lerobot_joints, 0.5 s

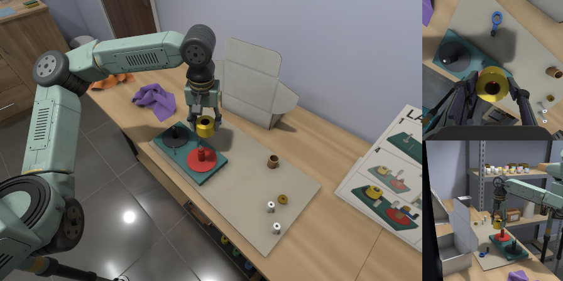R joints -43 113 73 103 64 100 91, 663 -111 152, 1 0 -100, 40 -92 0, 57. Torso joints 554. Base. Camera 302 -387 629, 51 37 -77, 54 -84 -4
{"j1.pos": -42.8, "j2.pos": 112.8, "j3.pos": 73.3, "j4.pos": 103.1, "j5.pos": 64.0, "j6.pos": 99.7, "j7.pos": 90.7, "grip.pos": 47, "t1.pos": 553.8, "forward.pos": 0.0, "left.pos": 0.0, "turn_left.pos": 0.0}

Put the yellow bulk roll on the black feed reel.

{"j1.pos": -59.9, "j2.pos": 109.5, "j3.pos": 67.8, "j4.pos": 108.5, "j5.pos": 63.9, "j6.pos": 103.7, "j7.pos": 101.1, "grip.pos": 40, "t1.pos": 553.8, "forward.pos": -0.1, "left.pos": 0.1, "turn_left.pos": 0.0}
